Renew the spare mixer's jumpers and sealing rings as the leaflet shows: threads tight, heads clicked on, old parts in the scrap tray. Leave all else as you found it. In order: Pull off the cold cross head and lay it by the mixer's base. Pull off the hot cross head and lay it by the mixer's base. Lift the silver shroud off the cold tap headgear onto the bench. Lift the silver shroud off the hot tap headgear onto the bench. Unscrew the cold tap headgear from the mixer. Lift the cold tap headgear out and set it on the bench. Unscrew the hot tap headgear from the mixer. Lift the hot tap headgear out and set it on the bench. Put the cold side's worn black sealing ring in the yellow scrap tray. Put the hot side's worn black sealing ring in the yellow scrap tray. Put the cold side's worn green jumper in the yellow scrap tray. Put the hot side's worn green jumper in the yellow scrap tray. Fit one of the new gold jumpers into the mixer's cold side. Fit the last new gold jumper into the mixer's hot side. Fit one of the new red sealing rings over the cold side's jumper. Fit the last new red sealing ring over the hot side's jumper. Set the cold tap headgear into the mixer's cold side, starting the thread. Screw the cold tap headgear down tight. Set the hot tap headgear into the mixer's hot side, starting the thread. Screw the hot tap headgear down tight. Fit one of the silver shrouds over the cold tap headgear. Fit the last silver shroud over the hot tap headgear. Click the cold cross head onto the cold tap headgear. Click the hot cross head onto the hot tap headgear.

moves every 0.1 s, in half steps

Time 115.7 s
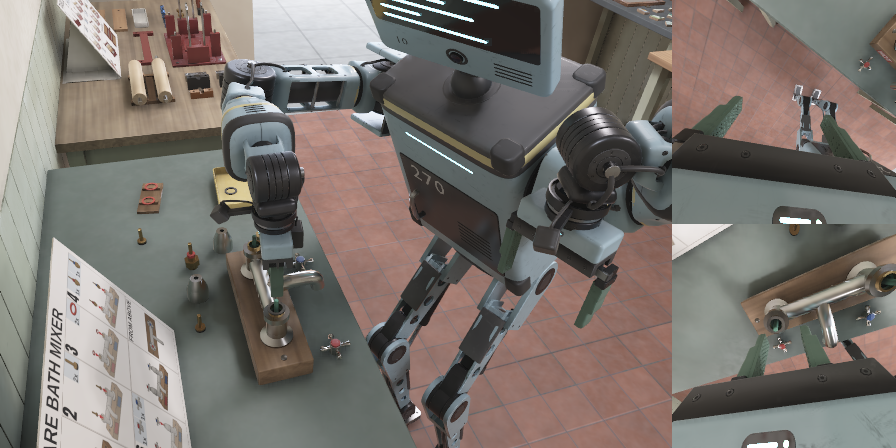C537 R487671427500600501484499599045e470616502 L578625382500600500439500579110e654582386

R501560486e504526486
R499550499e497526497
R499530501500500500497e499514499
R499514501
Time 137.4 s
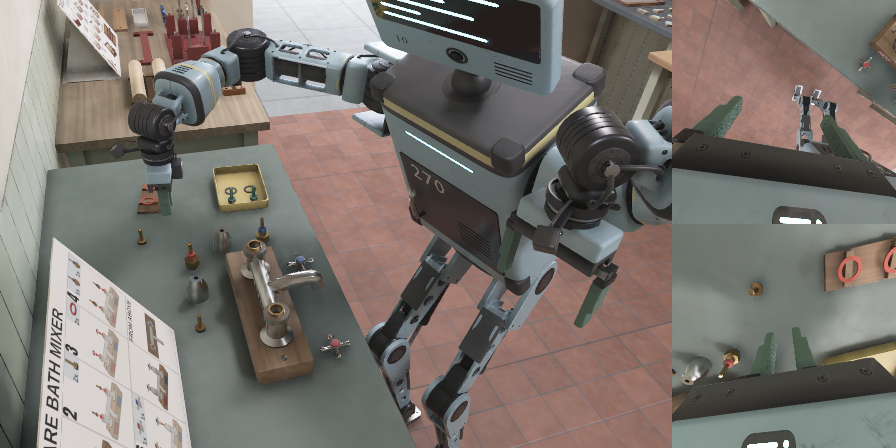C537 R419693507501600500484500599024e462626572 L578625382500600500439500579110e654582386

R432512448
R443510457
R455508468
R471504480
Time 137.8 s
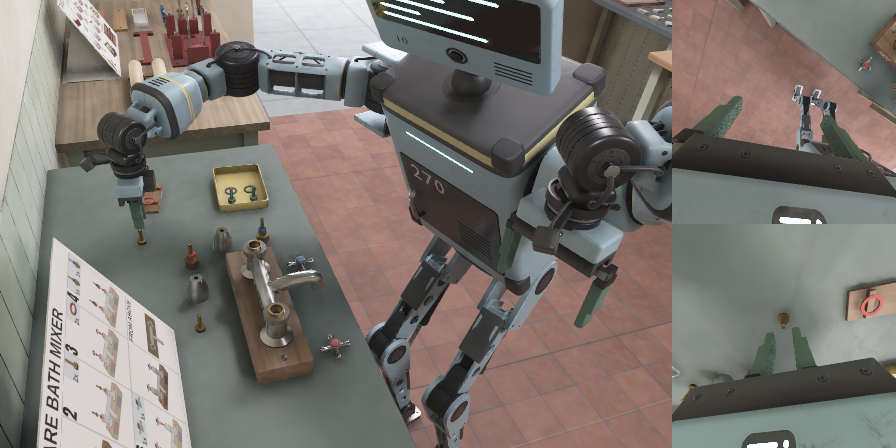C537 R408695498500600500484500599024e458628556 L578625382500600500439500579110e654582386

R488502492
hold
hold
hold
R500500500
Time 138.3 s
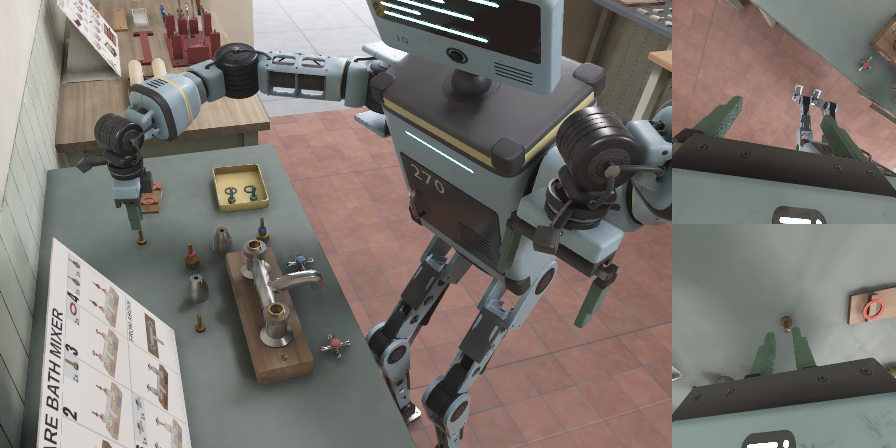C537 R407695498500600500484500599024e458628555 L578625382500600500439500579110e654582386

R500502500
R500518503
R501536507
R501538507
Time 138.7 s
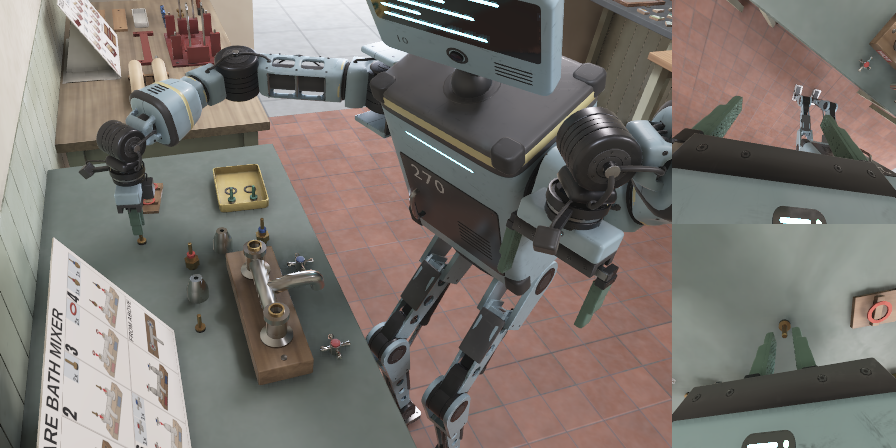C537 R407700499500600500484500599024e458630555 L578625382500600500439500579110e654582386

R500526503
R500514500
hold
hold
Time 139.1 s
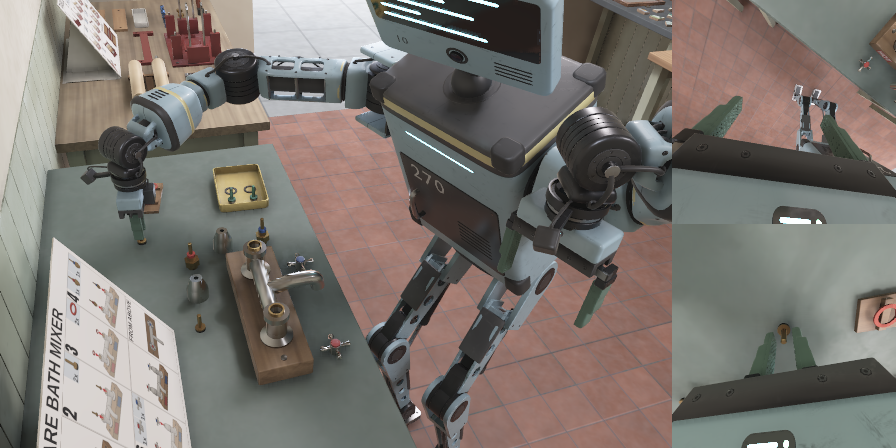C537 R407703499500600500484500599024e458632555 L578625382500600500439500579110e654582386

R500500500500500500495
hold
R500500500500500500495
R500500500500500500495
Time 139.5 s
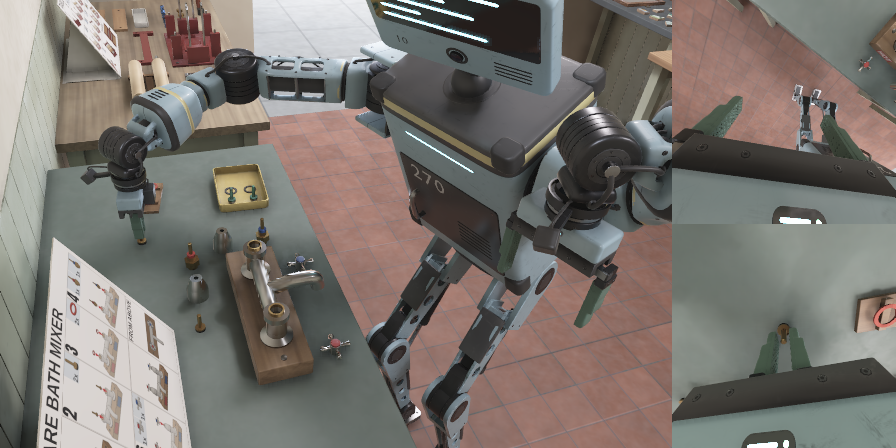C537 R407703499500600500484500599014e458632555 L578625382500600500439500579110e654582386

R500500500500500500495
R500500500500500500496
R500500500500500500497
R500500500500500500497
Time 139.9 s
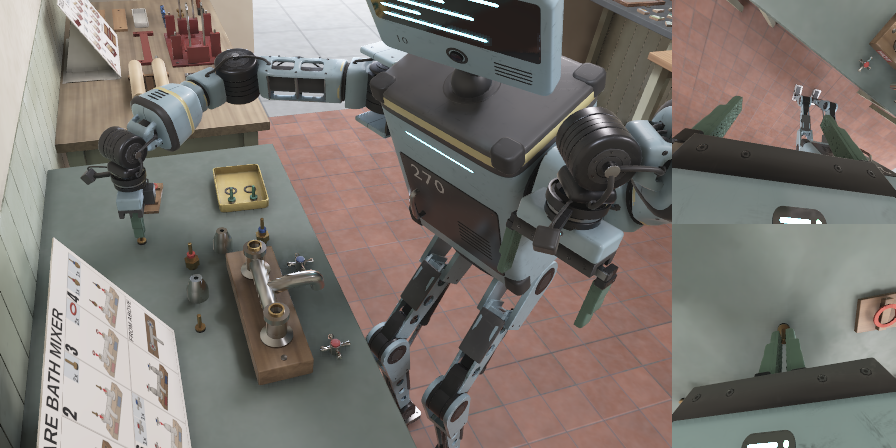C537 R407703499500600500484500599007e458632555 L578625382500600500439500579110e654582386

hold
hold
R500498500500500500497
hold
hold
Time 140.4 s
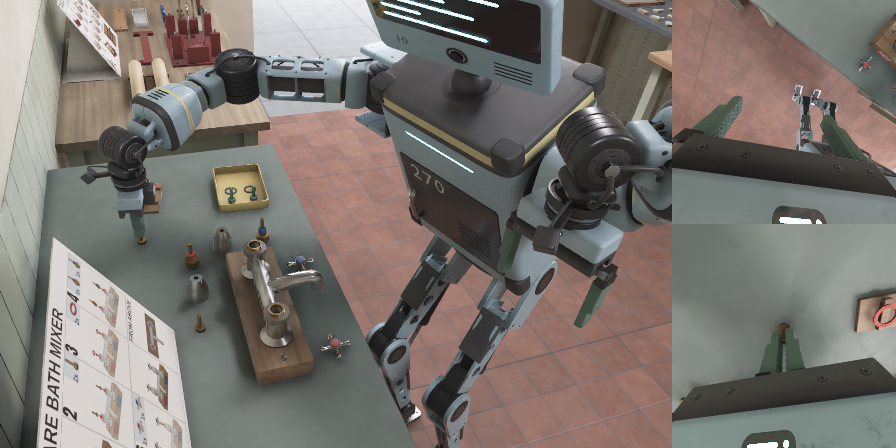C537 R407703499500600500484500599007e458632555 L578625382500600500439500579110e654582386

hold
R500476500
R506450498
R525428489
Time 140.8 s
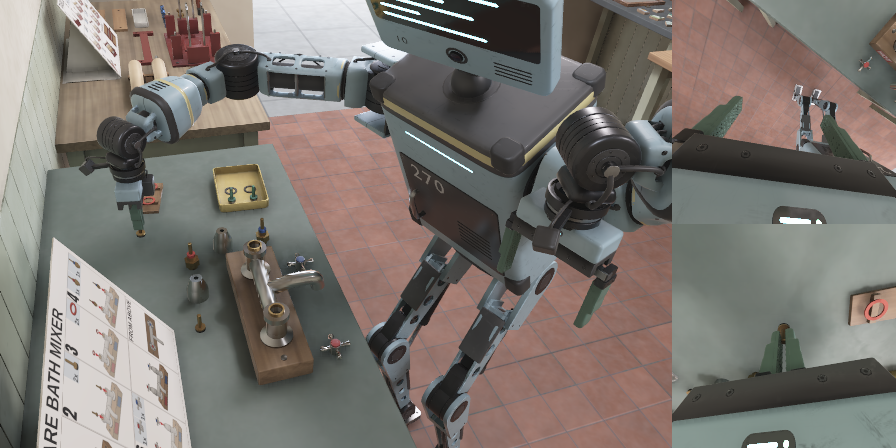C537 R408695498500600500484500599007e458630556 L578625382500600500439500579110e654582386

R548422479e504462520
R574432466e505460517
R593450457
R601458454
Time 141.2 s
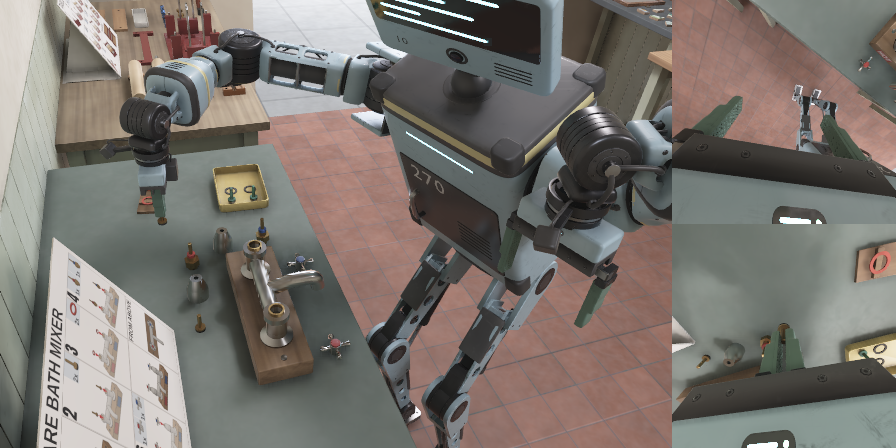C537 R426681490499600500484500599007e459622559 L578625382500600500439500579110e654582386

R602462455
R603460454
R602460452
R602460452e499470466
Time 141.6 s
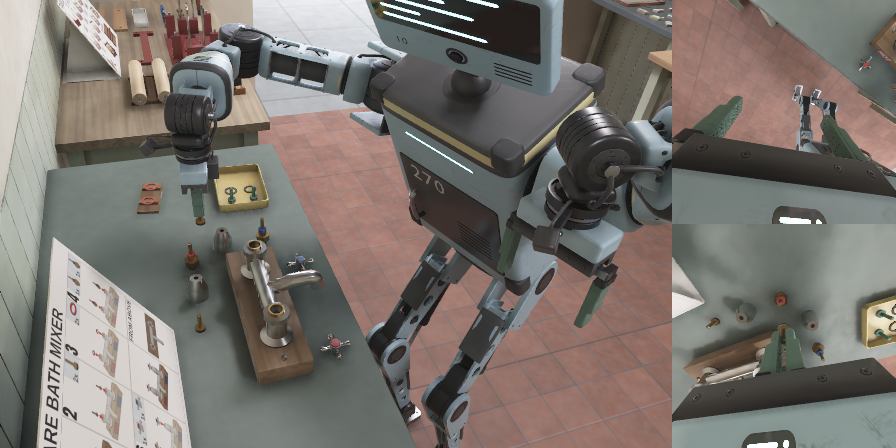C537 R448672480499600500484500599007e459618557 L578625382500600500439500579110e654582386

R602462452
R599464455
R592472459
R574498466
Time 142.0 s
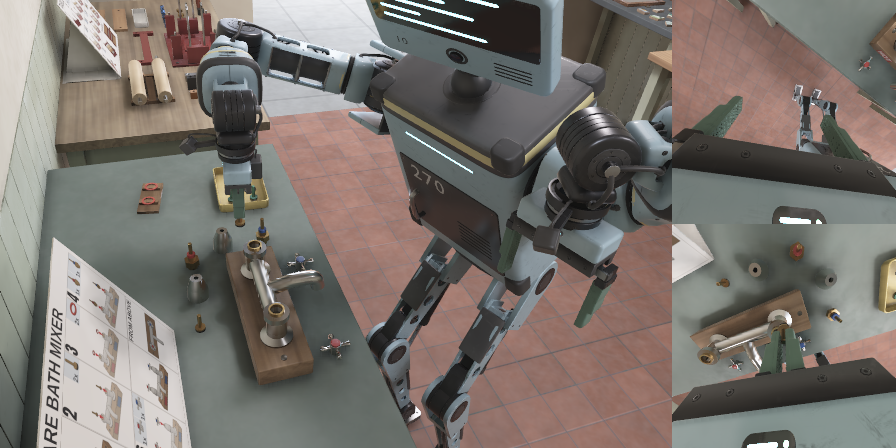C537 R469666470499600500484500599007e459612548 L578625382500600500439500579110e654582386

R551526476
R526538487
R507534496
R500520500
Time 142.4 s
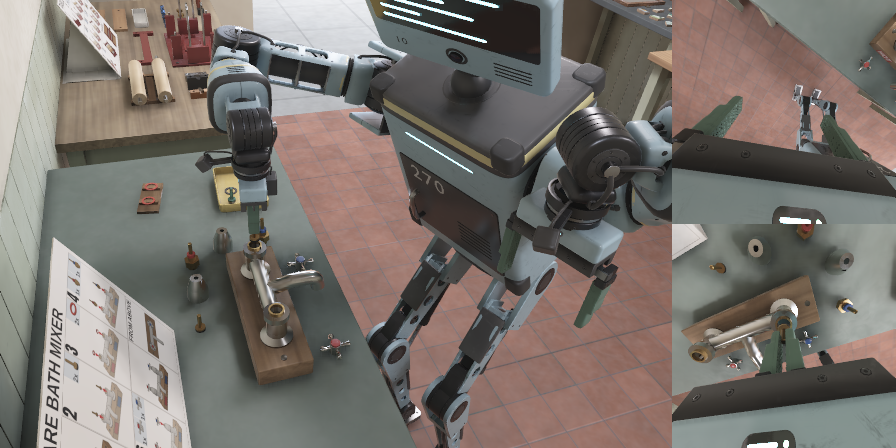C537 R474673468500600500484500599007e459614543 L578625382500600500439500579110e654582386

R500506500
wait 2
R500502500
R500504500
R499506499
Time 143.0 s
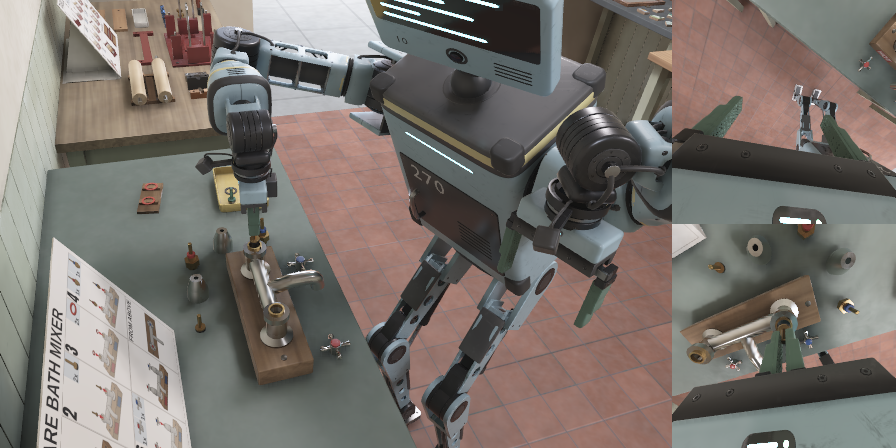C537 R474674468500600499484500599007e459615543 L578625382500600500439500579110e654582386

R499508499
R500510500
R500510500e502494496
R500510500e502494496
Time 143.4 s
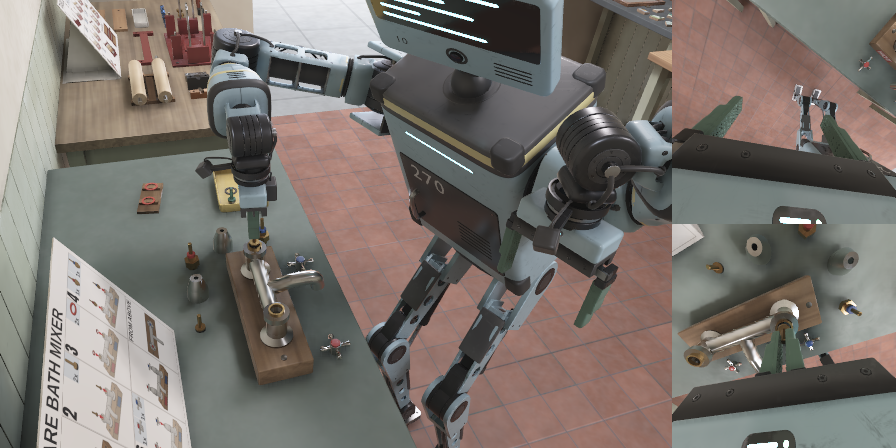C537 R474676467500600500484500599007e459615543 L578625382500600500439500579110e654582386

R500510500e500502497
R501512501e499510499
R500510500
R500510500
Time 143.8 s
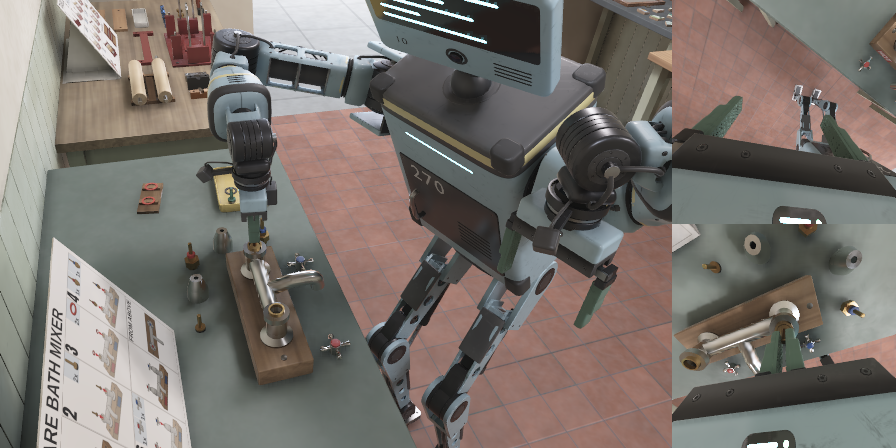C537 R474678467500600500484500599007e458616543 L578625382500600500439500579110e654582386

R500510500
R500510500
R500506500
hold
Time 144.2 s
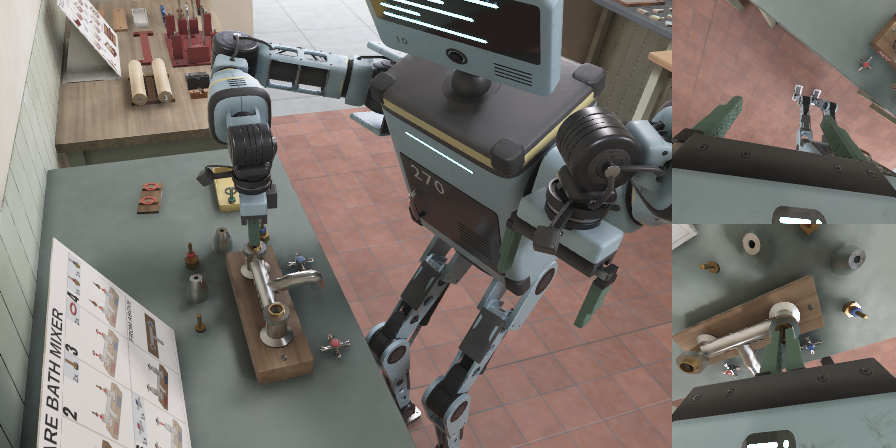C537 R474680467500600499484500599007e458617543 L578625382500600500439500579110e654582386

hold
R500502500500500500517
hold
hold
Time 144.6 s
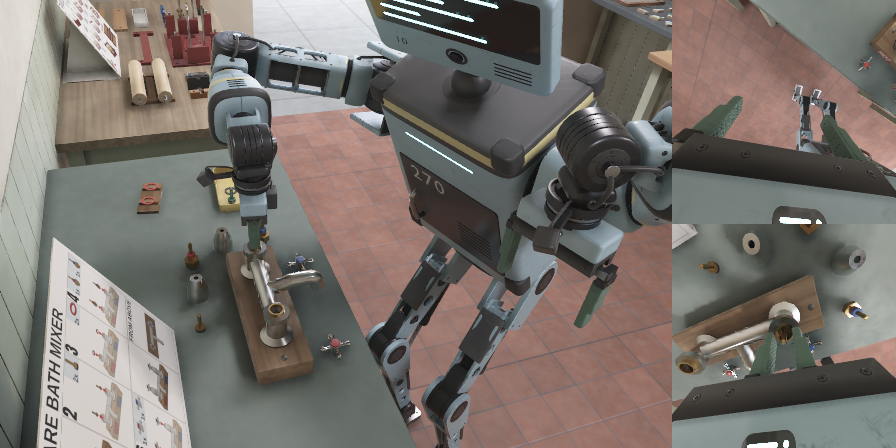C537 R474680467500600500484500599024e458617543 L578625382500600500439500579110e654582386

hold
R499482499
R497448497
R484446479
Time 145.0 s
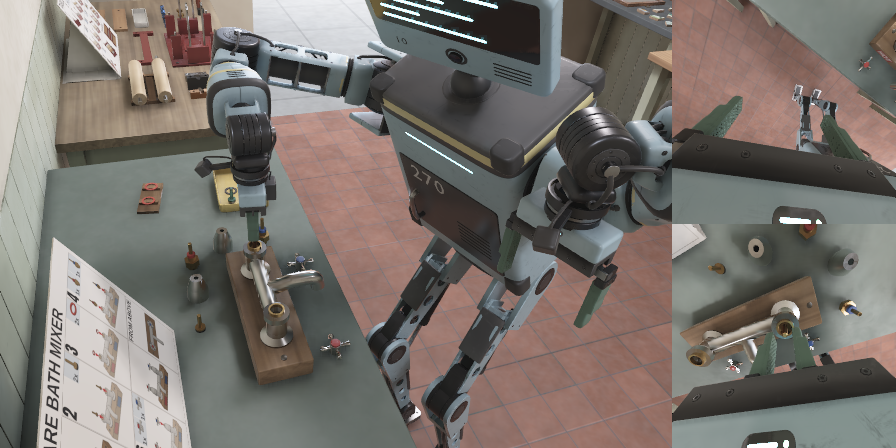C537 R473673467500600499484501599024e459615543 L578625382500600500439500579110e654582386

R463478450
R448516426501500499500e504508432
R441544419e508516421
R441558421
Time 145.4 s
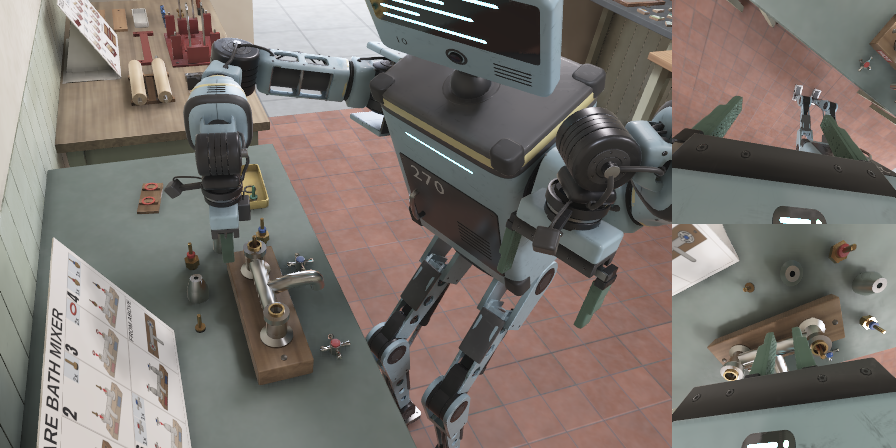C537 R462678451501600500484500599024e460616530 L578625382500600500439500579110e654582386

R442558423
R449558430
R455552441
R468548458
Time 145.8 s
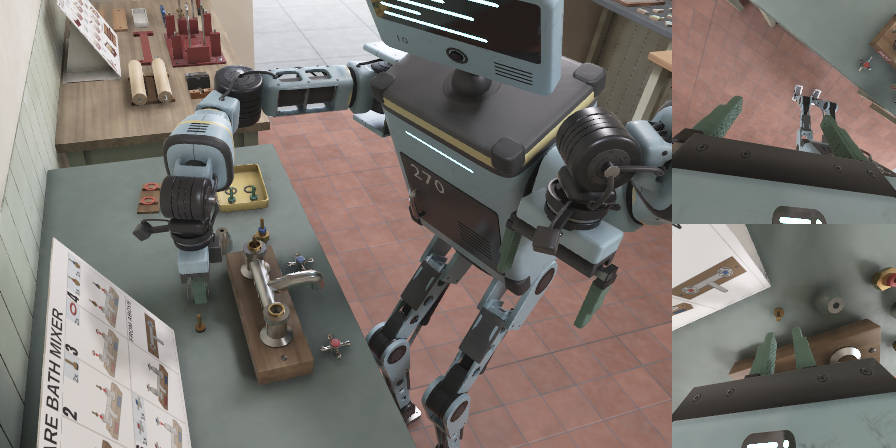C537 R451689437501600501484499599024e463624514 L578625382500600500439500579110e654582386

R483546478
R492534491
hold
R500504500
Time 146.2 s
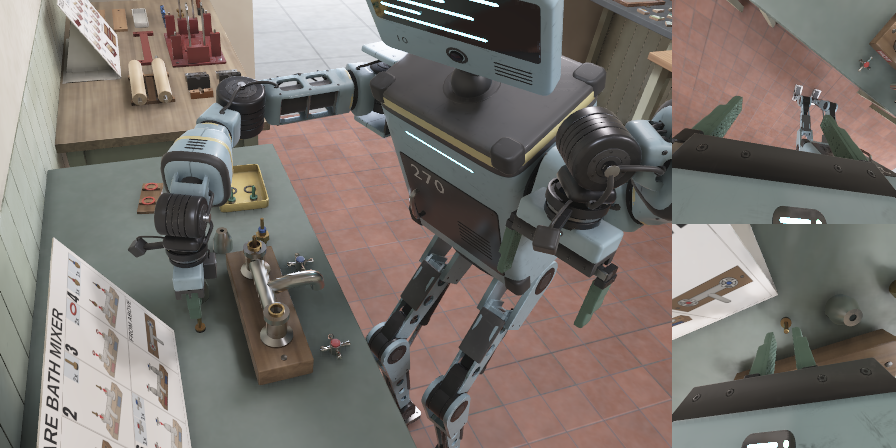C537 R450695435500600500484500599024e465628510 L578625382500600500439500579110e654582386

hold
hold
R503518503
R502536506
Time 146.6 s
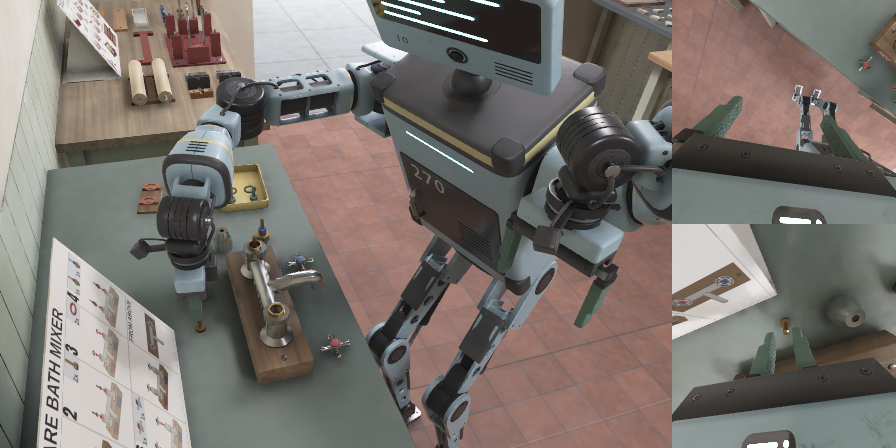C537 R450698436500600500484500599024e465629510 L578625382500600500439500579110e654582386

R501540504
R501528501
R500514500
R500504500
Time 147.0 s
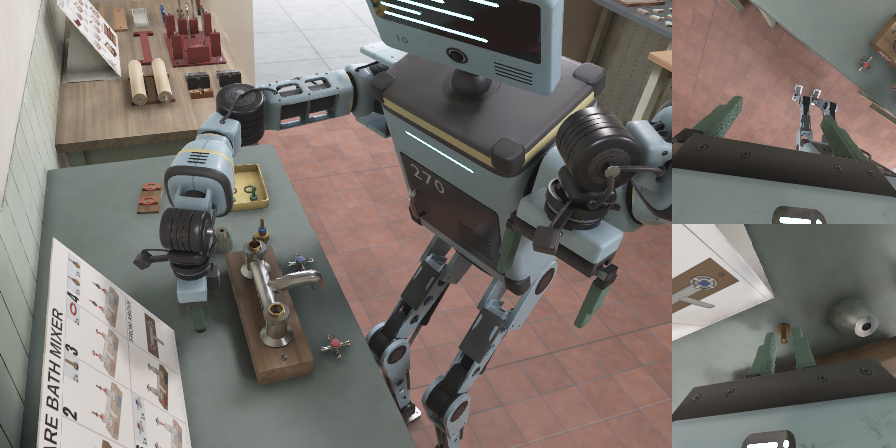C537 R450703436500600500484500599024e465632510 L578625382500600500439500579110e654582386

hold
R500500500500500500495
hold
R500500500500500500495
hold
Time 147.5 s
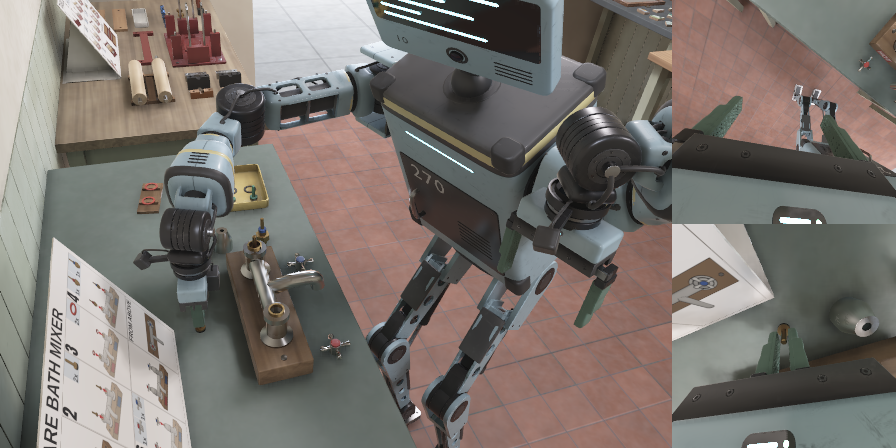C537 R450703436500600500484500599014e465632510 L578625382500600500439500579110e654582386

R500500500500500500496
hold
R500500500500500500497
hold
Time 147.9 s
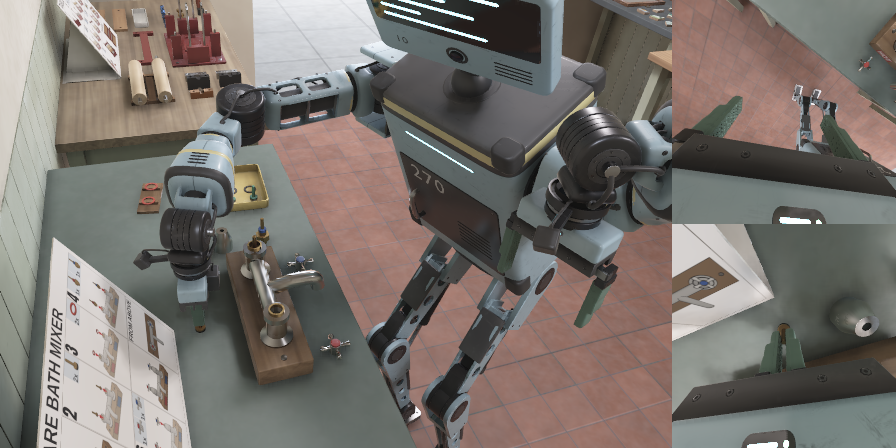C537 R450703436500600500484500599007e465632510 L578625382500600500439500579110e654582386

hold
hold
R500478500
R504452499
R516426494
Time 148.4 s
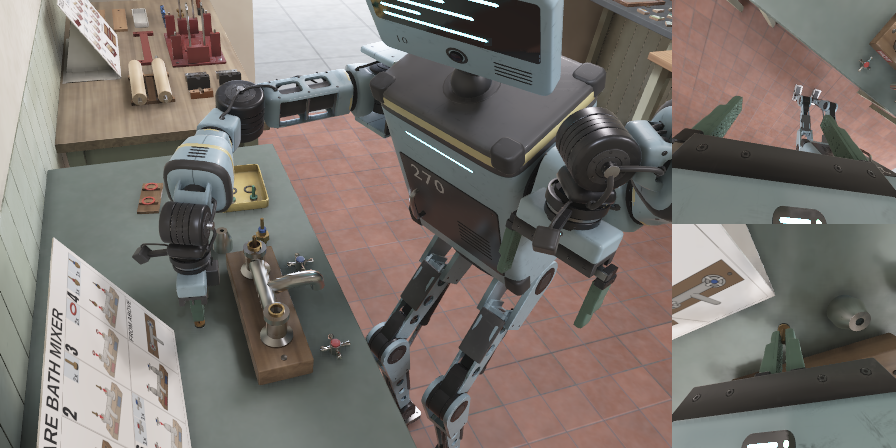C537 R450698436500600500484500599007e465630511 L578625382500600500439500579110e654582386

R535416491
R558418484
R578428476
R588434473e517456477
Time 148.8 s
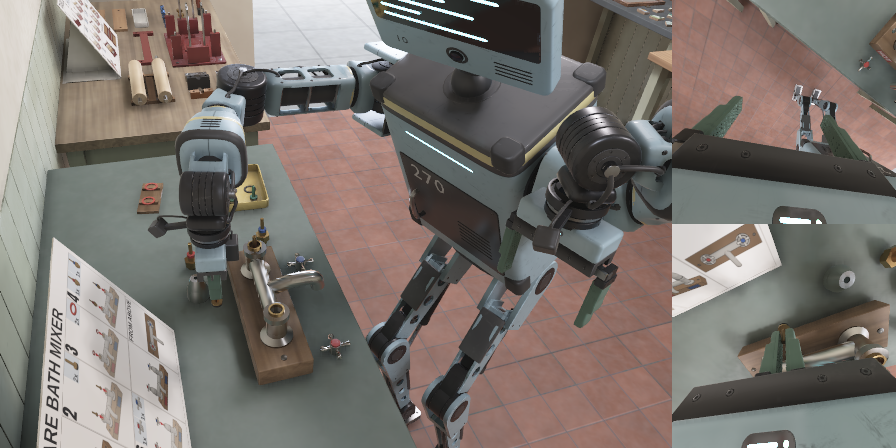C537 R462680432500600500484500599007e466621509 L578625382500600500439500579110e654582386

R588438473e522454470
R585442475e523462469
R578450476
R563482481
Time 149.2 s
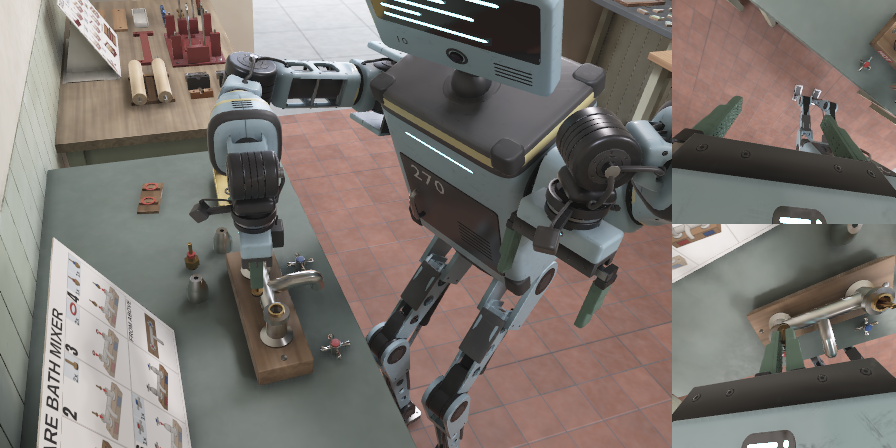C537 R481668427500600500484500599007e471612503 L578625382500600500439500579110e654582386

R546516486
R523532493
R506532498
R500518500
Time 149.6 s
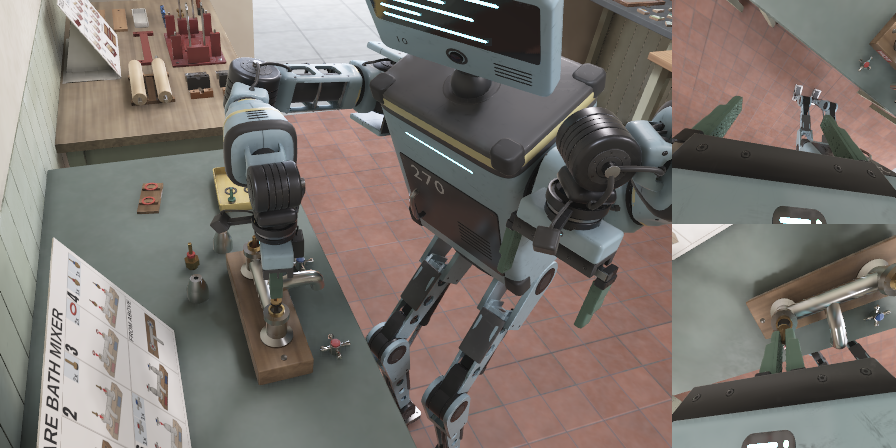C537 R487673425500600500484500599007e472614500 L578625382500600500439500579110e654582386

R500506500
hold
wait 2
R500502500
R500506500
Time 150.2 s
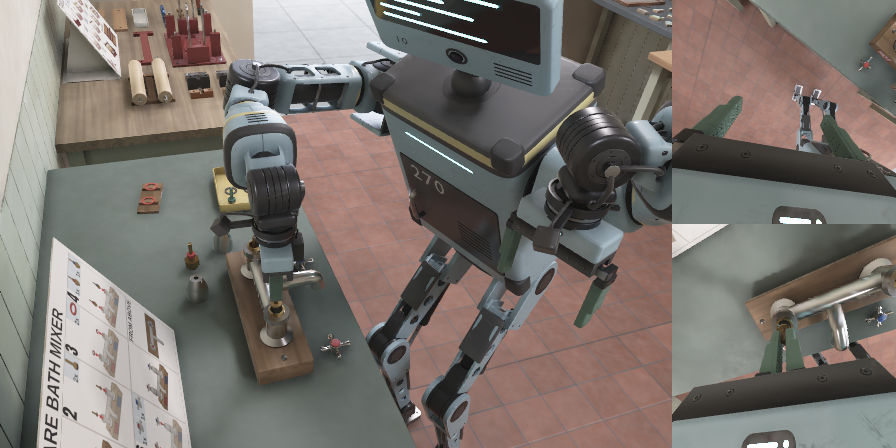C537 R487674424500600500484500599007e472615500 L578625382500600500439500579110e654582386

R500510500
R500510500
R500510500
R500510500
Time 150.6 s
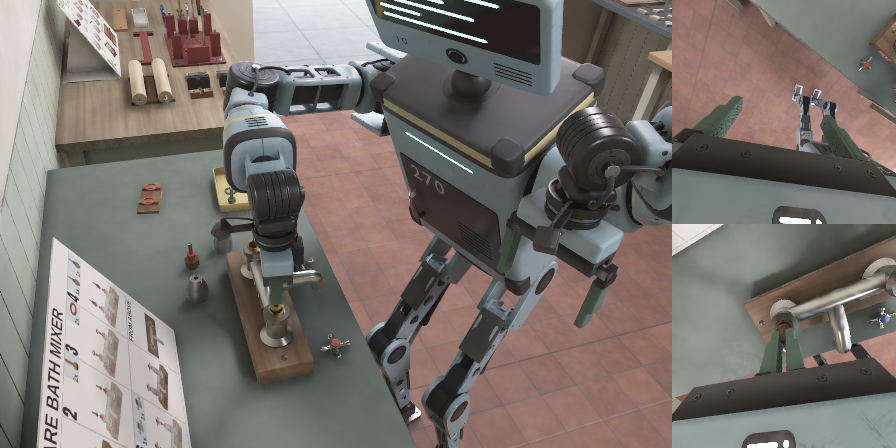C537 R487676424500600500484500599007e472616500 L578625382500600500439500579110e654582386

R500510500
R500510500
R501512501
R500512500
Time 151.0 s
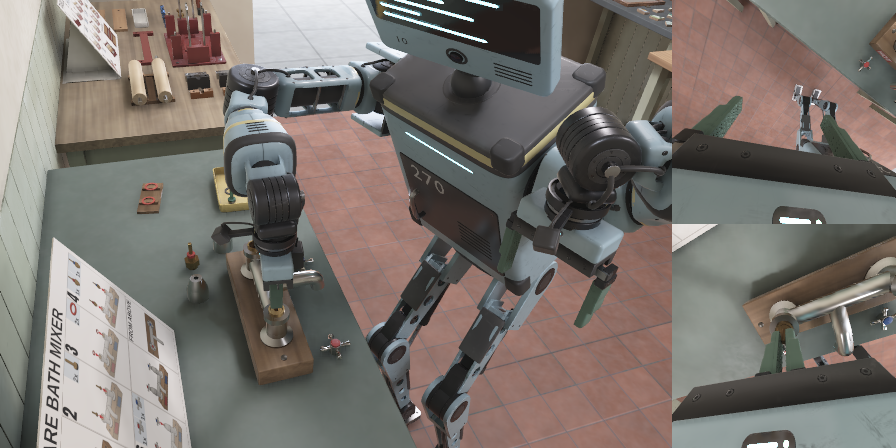C537 R487678425500600500484500599007e471617500 L578625382500600500439500579110e654582386

R500510500
R500510500
R500506500
hold
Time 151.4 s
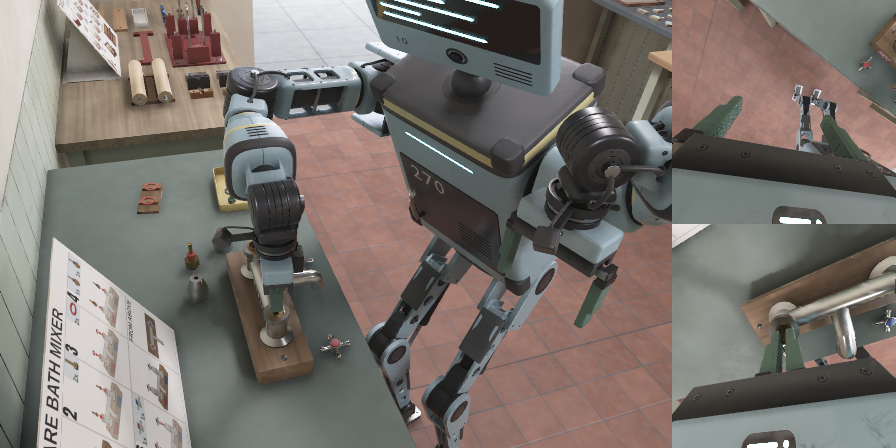C537 R487680425500600500484500599007e471618500 L578625382500600500439500579110e654582386

hold
R500502500500500500517
hold
R500500500
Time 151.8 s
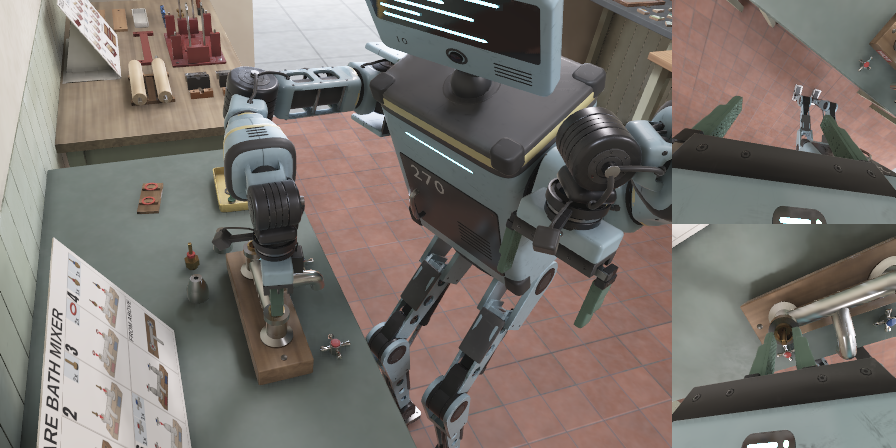C537 R487680425500600500484500599024e471618500 L578625382500600500439500579110e654582386

hold
R500480500500500500521
R497448503
R485438522
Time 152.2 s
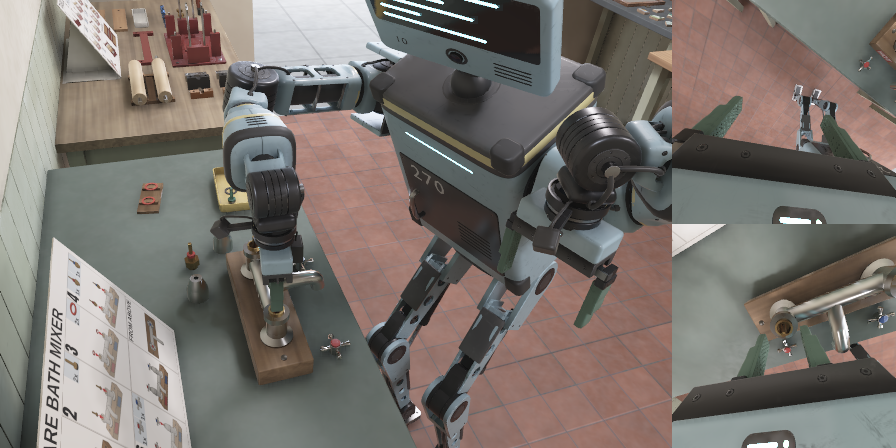C537 R487673425500600500484500599045e471616500 L578625382500600500439500579110e654582386

R463454554
R444482579
R435506590e461498591
R434522591e466502594
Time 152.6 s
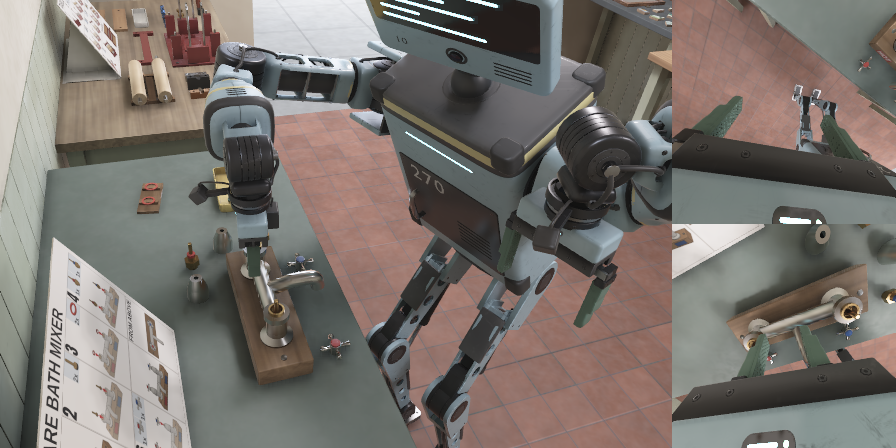C537 R475670443500600500484500599045e464613516 L578625382500600500439500579110e654582386

R435524592500502500500e470512599
R437526591e477516595
R434526591
R432526592
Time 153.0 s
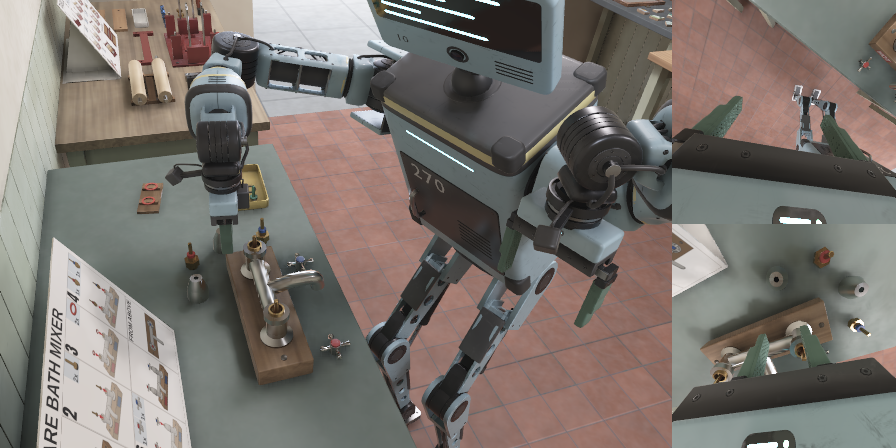C537 R460676463500600499485501599045e459616538 L578625382500600500439500579110e654582386

R435528592
R437524591501502501500
R435524592
R434524591
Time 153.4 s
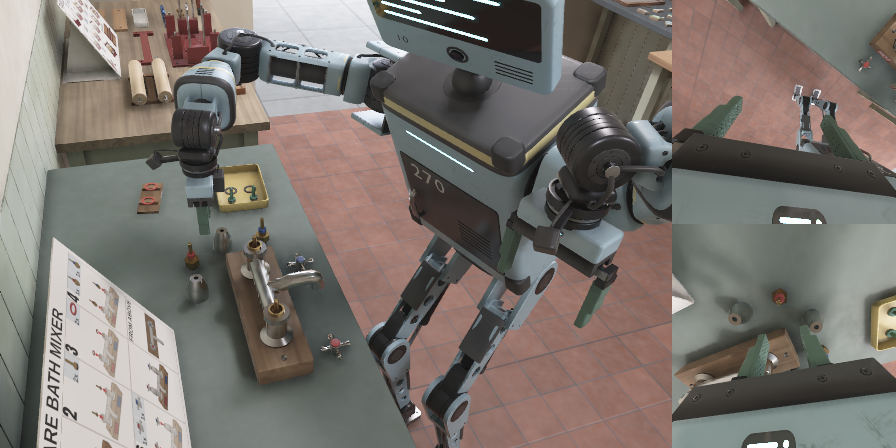C537 R446682484500600500486500599045e459621557 L578625382500600500439500579110e654582386

R434526591500502500500e514512573
R434526591e517508568
R434524591
R434522591
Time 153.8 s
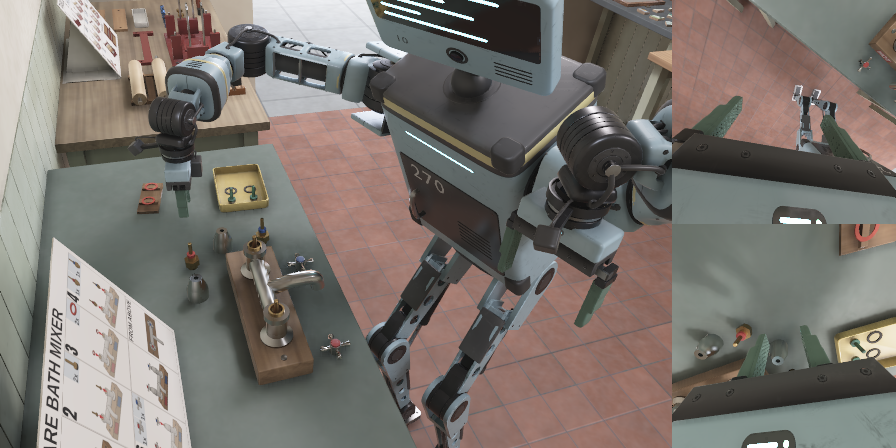C537 R431687504500600500486500599045e462624573 L578625382500600500439500579110e654582386

R435528592501502499500
R434526591500502500500
R434526591
R435524590
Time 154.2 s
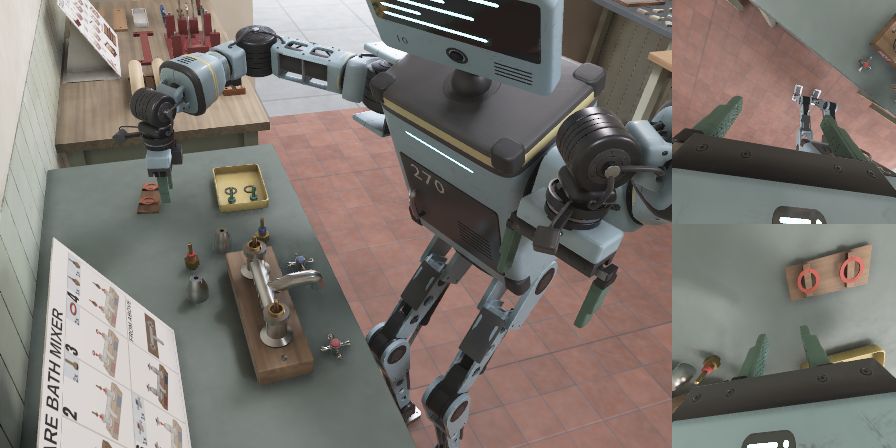C537 R417693525500600500487500599045e466627582 L578625382500600500439500579110e654582386

R437524588
R441522582e508500512
R451518568500502500500
R458514556
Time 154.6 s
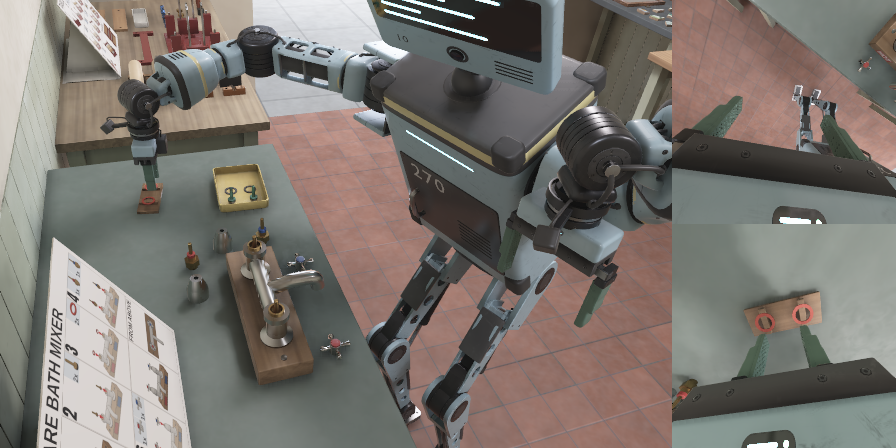C537 R405697542501600500488500599045e467628584 L578625382500600500439500579110e654582386

R469514544
R479508527
R491502511
hold
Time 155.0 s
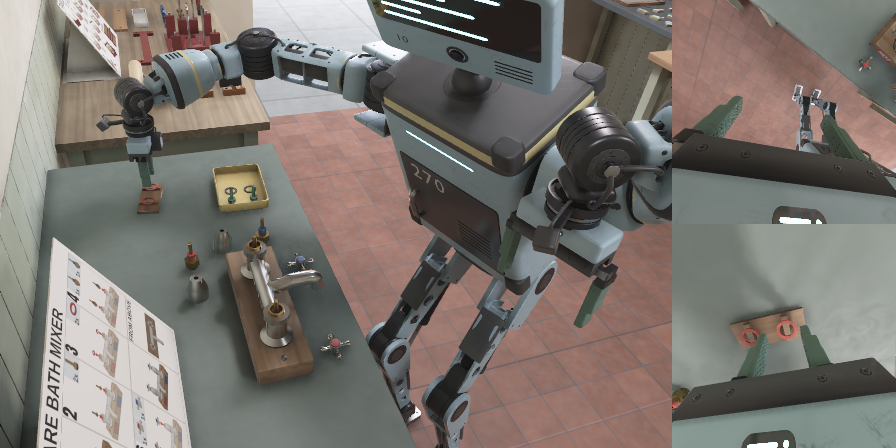C537 R401699547501600500488500599045e467630583 L578625382500600500439500579110e654582386

hold
hold
R503518503
R504532507
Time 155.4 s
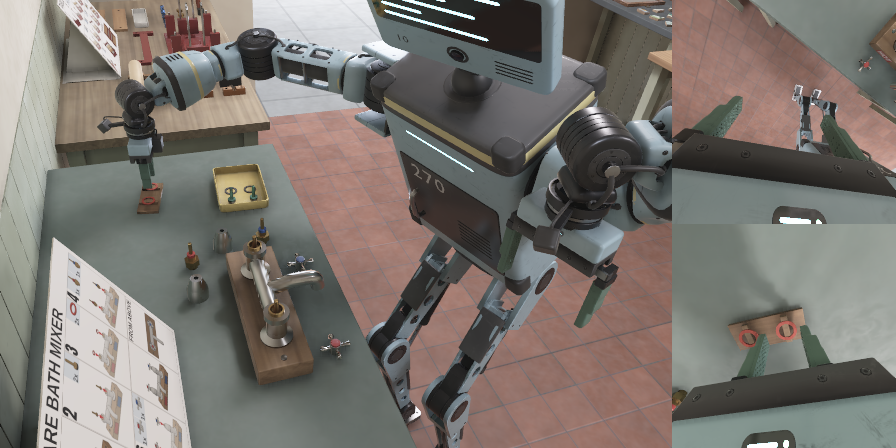C537 R401701547501600500488500599045e467630583 L578625382500600500439500579110e654582386

R502532506
R501524501
R500514500
hold
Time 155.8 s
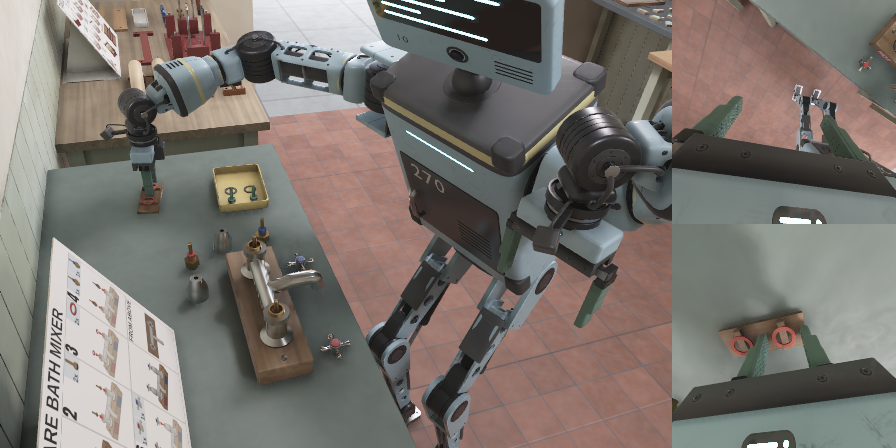C537 R402706548500600500488500599045e467632583 L578625382500600500439500579110e654582386

hold
R500500500501500501497
hold
R500500500500500500497
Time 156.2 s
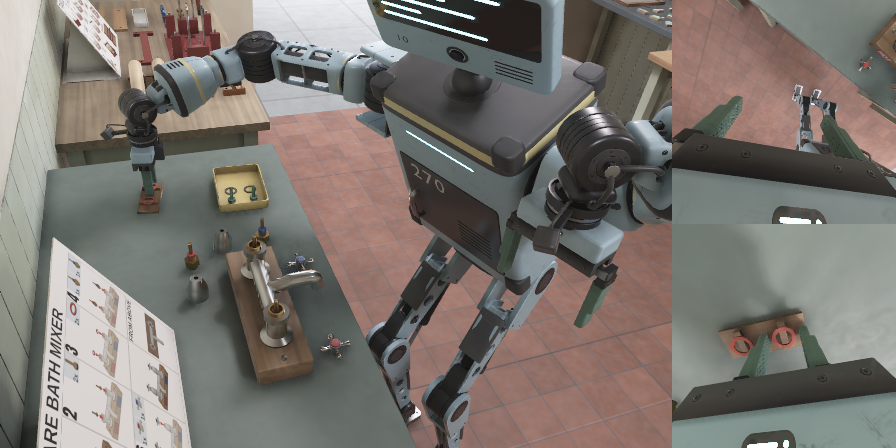C537 R402706548500600501488499599039e467632583 L578625382500600500439500579110e654582386

hold
R501500499500500500497
hold
R500498500500500500497
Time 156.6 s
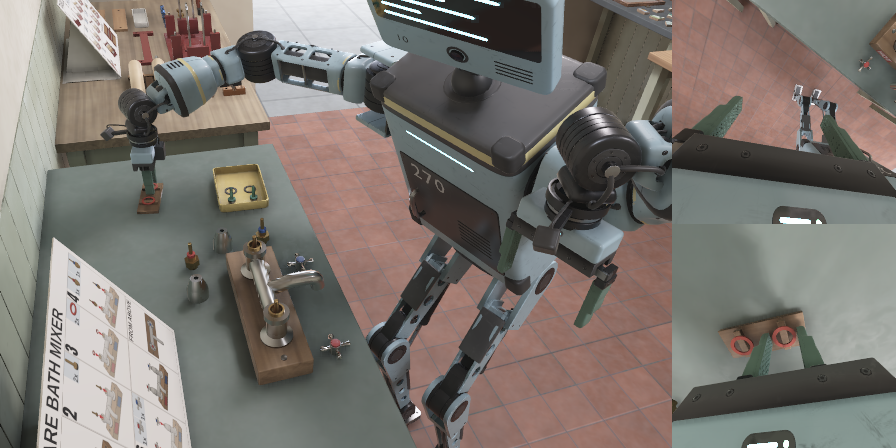C537 R402706548500600500488499599033e467632583 L578625382500600500439500579110e654582386

hold
R500500500500500500497
hold
R500500500500500500497
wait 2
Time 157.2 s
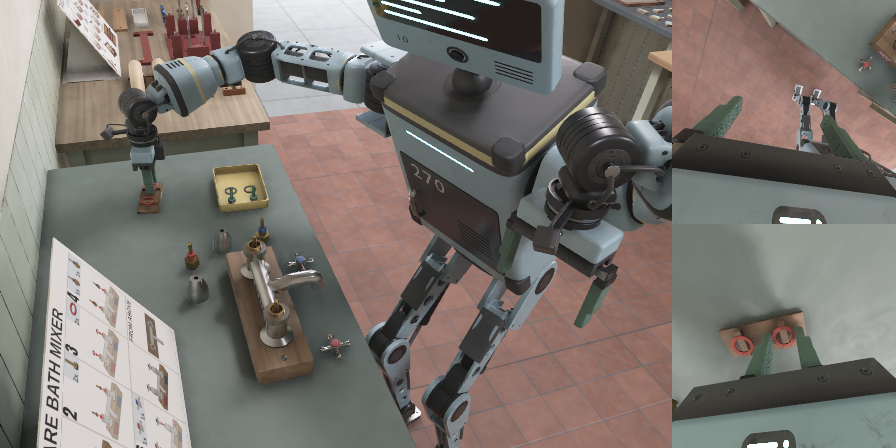C537 R402706548500600500488500599031e467632583 L578625382500600500439500579110e654582386

R501478499
R506454495
R521438476
R539436457
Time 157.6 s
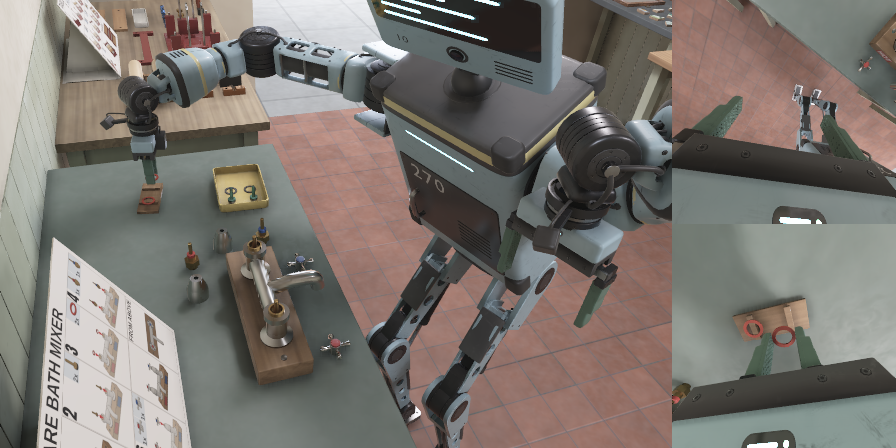C537 R405695544500600500488500599031e468629586 L578625382500600500439500579110e654582386

R557446438
R571462423
R574472418e499486499
R574474418e492484485
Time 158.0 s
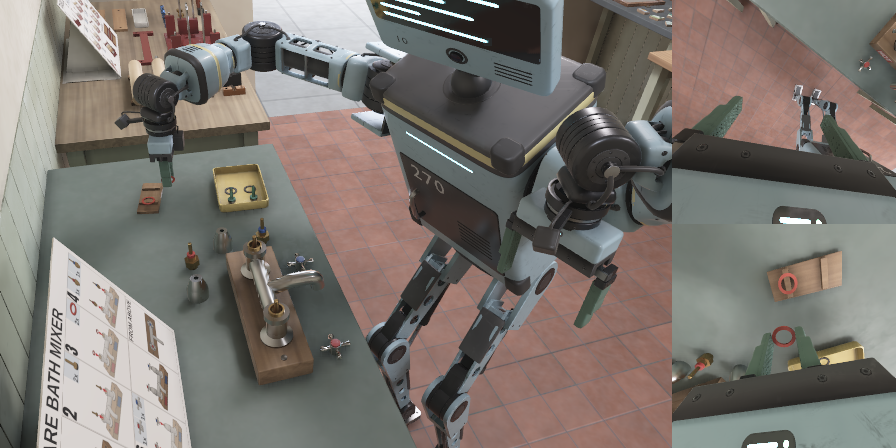C537 R420687527499600500488500599031e469626587 L578625382500600500439500579110e654582386

R576472417e490488482
R576472417e485486471
R577476418e484486466
R573468416
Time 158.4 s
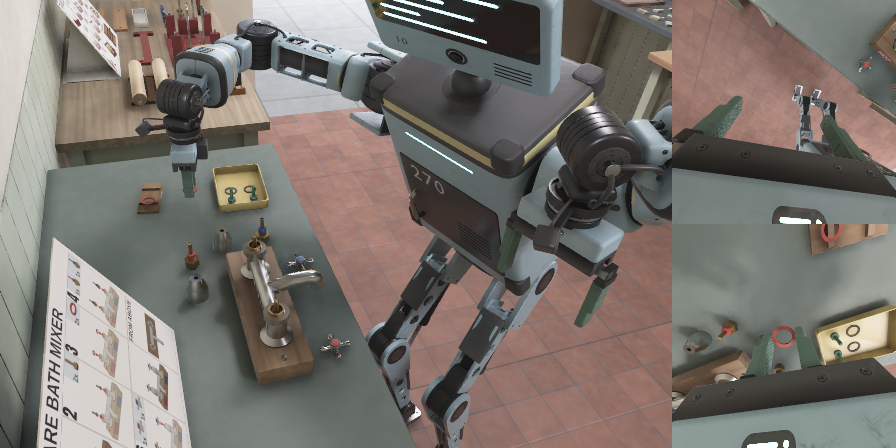C537 R437680509499600500488500599031e466623581 L578625382500600499439500579110e654582386

R576474419
R576474417
R574472418
R574472418e482474428
